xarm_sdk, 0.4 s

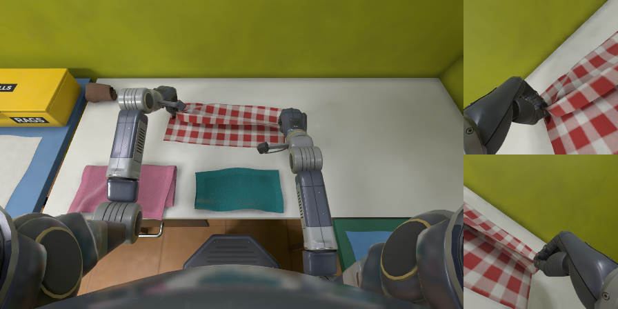R 530 -174 846, 49 -1 -87, 87 -3 49, 0, tips 16 44 124, 21 52 126, 5 48 125, -12 47 121, -28 49 110. L 605 210 831, 11 -1 -99, -98 15 -11, 0, tips 14 -37 125, 20 -50 126, 3 -52 126, -13 -48 122, -28 -49 109. Base. Head 0 62. Camera 97 0 1440, 47 0 -88, 0 -100 0
right.set_servo_cartesian([530.0, -173.6, 846.4, 150.5, -0.1, 88.3])
right.set_gripper_position(0)
right.move_thumb(15.8, 44.5, 124.0)
right.move_index(21.2, 52.2, 126.2)
right.move_middle(4.5, 47.7, 124.9)
right.move_ring(-12.4, 46.9, 121.2)
right.move_little(-28.0, 48.8, 109.6)
left.set_servo_cartesian([605.1, 209.7, 830.5, -173.6, 0.1, -98.9])
left.set_gripper_position(0)
left.move_thumb(14.0, -36.7, 125.4)
left.move_index(20.0, -50.2, 125.5)
left.move_middle(3.2, -52.4, 126.4)
left.move_ring(-12.6, -47.6, 121.9)
left.move_little(-27.5, -49.2, 109.3)
base.move(0.0, 0.0, 0.0)
head.move(-0.1, 62.0)

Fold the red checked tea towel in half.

right.set_servo_cartesian([498.0, -170.3, 821.7, 145.9, -0.2, 88.3])
right.move_thumb(18.0, 69.8, 111.8)
right.move_index(19.0, 34.2, 119.1)
right.move_middle(4.8, 42.1, 121.7)
right.move_ring(-12.4, 47.4, 121.2)
right.move_little(-27.9, 49.2, 109.6)
left.set_servo_cartesian([583.9, 212.1, 818.6, -176.0, 0.0, -98.9])
left.move_thumb(18.8, -72.5, 108.6)
left.move_index(19.3, -30.5, 116.7)
left.move_middle(4.6, -42.1, 120.9)
left.move_ring(-12.5, -48.2, 121.9)
left.move_little(-27.4, -49.1, 109.3)
base.move(-0.1, 0.0, 0.0)
head.move(-0.1, 61.9)
